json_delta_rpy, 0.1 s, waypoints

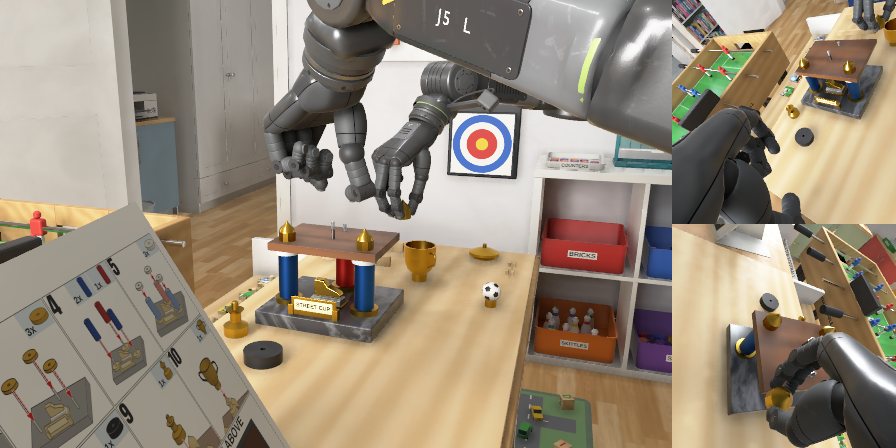R 445 -339 904, 0 0 -100, 83 55 0, 17, tips 15 31 124, 24 61 125, 6 64 125, -10 42 57, -21 41 51. L 569 25 1000, -12 -7 -99, -49 87 0, 28, tips 16 -17 107, 16 -76 108, 6 -44 74, -10 -40 66, -21 -39 60. Base. Camera 596 604 1125, -4 -97 -25, -100 5 0

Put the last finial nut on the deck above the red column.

{"right": {"position": {"x": 79.9, "y": -3.8, "z": 18.0}, "rotation": {"roll": -0.5, "pitch": 0.2, "yaw": -3.2}, "grip": 0.03, "thumb": {"thumb_x": 2.2, "thumb_y": 19.5, "thumb_z": -7.0}, "index": {"index_x": -2.1, "index_y": -10.4, "index_z": -3.4}, "middle": {"middle_x": 0.0, "middle_y": -9.4, "middle_z": -3.6}, "ring": {"ring_x": -1.0, "ring_y": 1.0, "ring_z": -1.0}, "little": {"little_x": 0.3, "little_y": 0.2, "little_z": -0.2}}, "left": {"position": {"x": -0.4, "y": 0.7, "z": 0.2}, "thumb": {"thumb_x": 0.0, "thumb_y": 0.7, "thumb_z": 0.0}, "index": {"index_x": -0.1, "index_y": 0.1, "index_z": 0.0}, "middle": {"middle_x": 0.0, "middle_y": 0.0, "middle_z": 0.1}, "ring": {"ring_x": 0.0, "ring_y": 0.1, "ring_z": -0.1}, "little": {"little_x": 0.2, "little_y": 0.0, "little_z": 0.0}}, "base": {"forward": -0.1, "left": 0.0, "turn_left": 0.0}}
